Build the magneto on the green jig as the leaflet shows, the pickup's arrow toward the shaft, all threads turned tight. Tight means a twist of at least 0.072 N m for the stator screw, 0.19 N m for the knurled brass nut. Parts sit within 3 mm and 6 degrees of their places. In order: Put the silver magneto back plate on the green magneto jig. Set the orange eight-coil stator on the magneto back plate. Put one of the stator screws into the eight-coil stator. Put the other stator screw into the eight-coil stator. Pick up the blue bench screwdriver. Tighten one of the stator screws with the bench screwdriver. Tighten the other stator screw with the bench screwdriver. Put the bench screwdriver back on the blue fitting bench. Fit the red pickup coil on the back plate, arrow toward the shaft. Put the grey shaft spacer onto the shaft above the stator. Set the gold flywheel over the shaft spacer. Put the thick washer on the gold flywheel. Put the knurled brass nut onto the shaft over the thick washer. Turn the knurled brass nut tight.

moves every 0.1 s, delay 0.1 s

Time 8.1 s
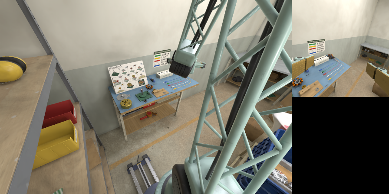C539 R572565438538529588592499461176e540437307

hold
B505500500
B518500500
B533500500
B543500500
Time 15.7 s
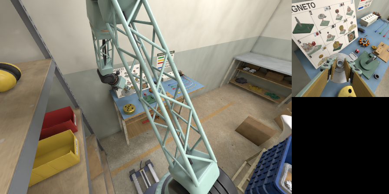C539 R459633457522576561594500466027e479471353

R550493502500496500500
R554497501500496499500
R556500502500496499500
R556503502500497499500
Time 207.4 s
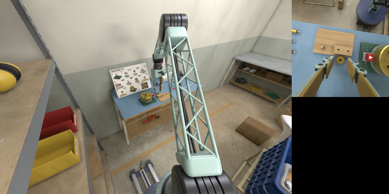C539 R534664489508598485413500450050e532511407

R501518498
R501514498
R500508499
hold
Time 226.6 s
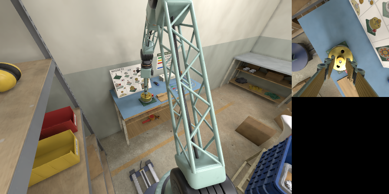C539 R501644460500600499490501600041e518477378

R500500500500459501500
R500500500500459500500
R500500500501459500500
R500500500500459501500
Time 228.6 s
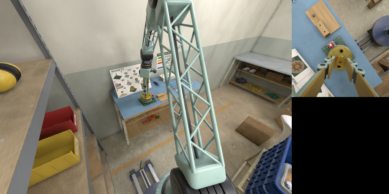C539 R501644460499600499498499400041e518477378

R500500500500459500500
R500500501500459500500
R500500500500459500500
R500500499500459501500
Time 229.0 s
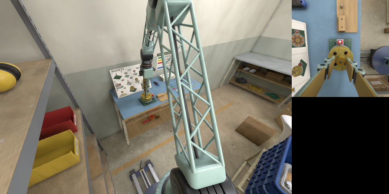C539 R501644460500600499555499416041e518477378

R500500500500459501500
R500500500500459500500
R500500500501459500500
R499500500500459501500
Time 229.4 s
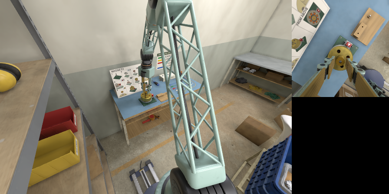C539 R501644460500600499593500462041e518477378

R500500500500460501460
R500500500500471500500
R500500500500487500500
hold
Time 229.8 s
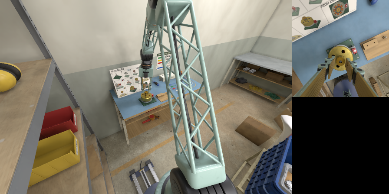C539 R501644460500600499600500496032e518477378

hold
hold
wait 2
R500500500500517500500
R500500500500534500500
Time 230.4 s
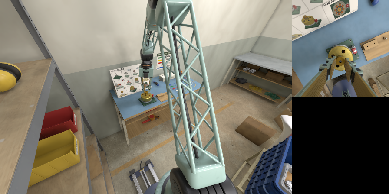C539 R501644460500600498600500494032e518478378

R500500500500542499500
R500500500500541499500
R500500500500541499500
R500500500500541500500
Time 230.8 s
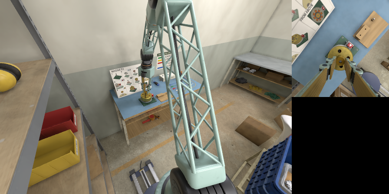C539 R501644460500600499579500439032e518477378

R500500500500541499500
R500500500500541499500
R500500500499541499500
R500500500499541500500
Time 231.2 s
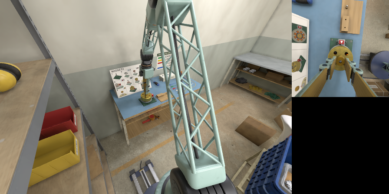C539 R501644460500600500530500405032e518477378

R500500500499542500500
R500500500500541500500
R500500500500541499500
R500500500499541499500
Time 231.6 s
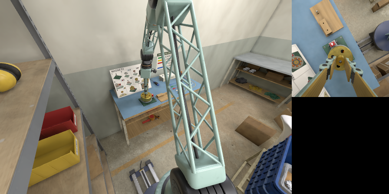C539 R501644460499600499471499404032e518477378

R500500500499541500500
R500500500500541500500
R500500500500541500500
R500500500500541499500
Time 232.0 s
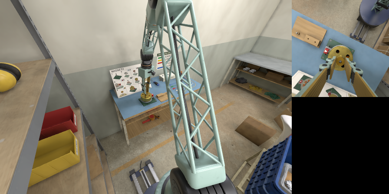C539 R501644460500600499422499438032e518477378

R500500500500541500500
R500500500500541500500
R500500500500542500500
R500500500500541499500
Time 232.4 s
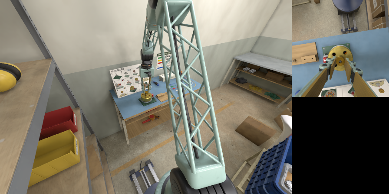C539 R501644460499600499400500501032e518477378

R500500500499541499500
R500500500499541499500
R500500500500541500500
R500500500501541499500
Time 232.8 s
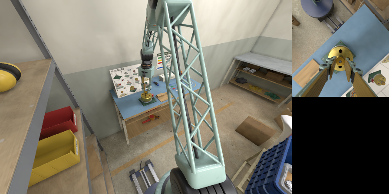C539 R501644460499600499418500558032e518478378

R499500500500541499500
R499500500499541500500
R500500500499541500500
R500500500500541500500
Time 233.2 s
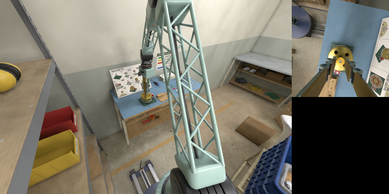C539 R501644460499600499465501594032e518478378

R499500500500541499500
R499500500499541500500
R499500500500541500500
R500500500500541500500
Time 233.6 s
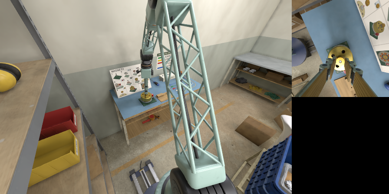C539 R501644460500600499517501598032e518477378

R499500500500541500500
R500500500500541500500
R499500500500542500500
R500500500500541500500
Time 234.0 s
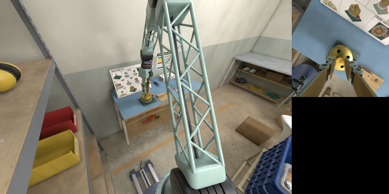C539 R501644460500600499570501571032e518477378

R499500500500531500500
hold
R499500500500503500500
hold
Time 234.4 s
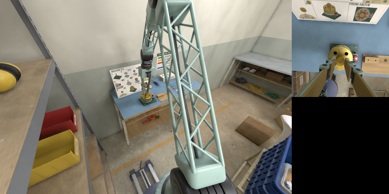C539 R501644460500600499591501542032e518477378

R500500500500500500510
R500500500500500500509
hold
hold
R500500500500499500500
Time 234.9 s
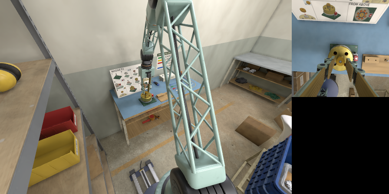C539 R501644460500600499591501542041e518477378

R500500500500489500500
R500500500500473500500
R500500500500462500500
R500500500500459501500
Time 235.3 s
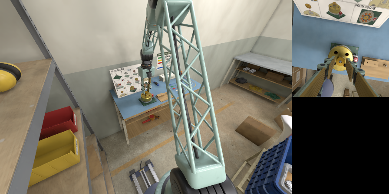C539 R501644460500600499572501569041e518477378

R500500500500459501500
R500500500500459500500
R500500500500459500500
R500500500500459500500
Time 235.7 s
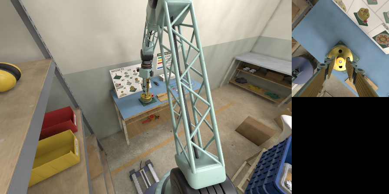C539 R501644460500600499528501596041e518478378

R500500500500459501500
R499500500500459501500
R500500500500459501500
R500500500500459500500
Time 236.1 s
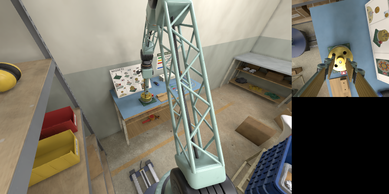C539 R501644460499600499468501595041e518478378

R501500500500459500500
R500500500500459500500
R500500500500459501500
R500500500500459501500
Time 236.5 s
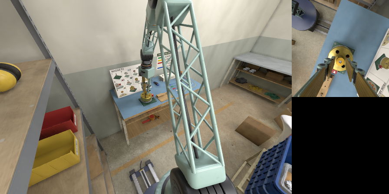C539 R501644460500600499420501560041e518478378

R500500500500459501500
R500500500500459500500
R500500500501459500500
R500500500501459500500
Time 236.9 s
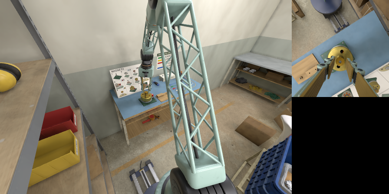C539 R501644460500600499400500496041e518478378

R500500500500459501500
R500500500500459501500
R500500500500459500500
R500499500500459500500
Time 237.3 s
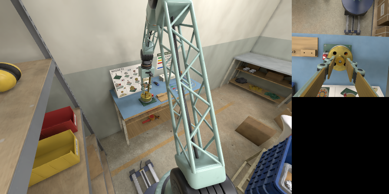C539 R501644460500600499420499440041e518477378

R500500501500459500500
R501500500500459501500
R500500499500459501500
R500500500500459500500
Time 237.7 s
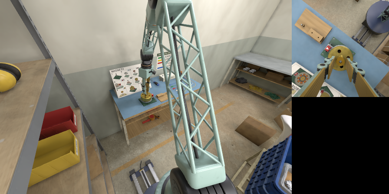C539 R501644460499600499461499408041e518478378

R500500500500459500500
R500500500500459501500
R500500500500459501500
R500500500501459501500
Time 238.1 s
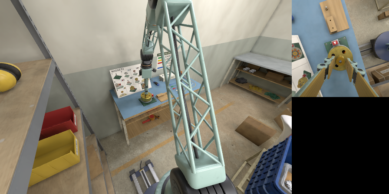C539 R501644460499600499520499402041e518478378

R499500500501459500500
R500500500500459500500
R500500501500459500500
R501500500500459501500
